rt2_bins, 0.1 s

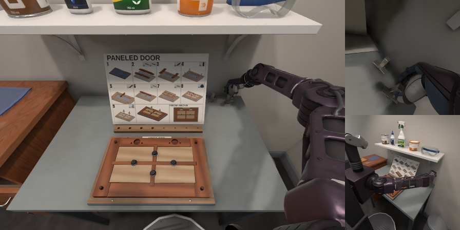R 627 -400 52, 0 1 -100, 98 20 1, 26, tips 13 20 105, 20 59 105, 6 59 105, -8 34 56, -18 33 50. Base. Camera 129 -17 517, 66 -11 -74, -17 -98 0

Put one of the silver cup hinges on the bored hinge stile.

0 128 128 128 128 128 128 194 128 133 128 128 123 128 128 125 128 128 128 128 128 128 128 128 128 128
